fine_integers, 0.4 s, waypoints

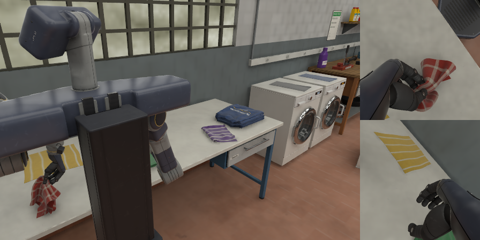R 479 -270 971, 8 3 -100, 94 32 9, 44, tips 15 17 124, 21 76 125, 4 76 125, -12 77 122, -27 79 109. L 482 93 926, 1 77 -64, 1 64 77, 0, tips 19 -46 121, 23 -61 126, 4 -58 126, -13 -53 122, -28 -54 109. Base. Camera -585 196 1611, 71 -58 -40, -63 -77 0
47878,-26972,97141,17965,25151,1163,4438,1510,1690,12434,2066,7638,12500,441,7616,12531,-1233,7703,12176,-2709,7882,10910,48207,9314,92623,222,28438,13251,0,1892,-4574,12144,2339,-6113,12640,411,-5820,12553,-1289,-5281,12213,-2784,-5362,10929,0,0,0

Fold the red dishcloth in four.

47878,-26970,97175,17958,25151,1161,4402,1464,1710,12393,2070,7610,12481,438,7609,12535,-1237,7743,12172,-2706,7865,10911,48155,7772,90643,223,28480,13140,0,1991,-7078,10743,2002,-3901,11710,468,-4758,12050,-1278,-5319,12146,-2778,-5358,10930,-1,12,0
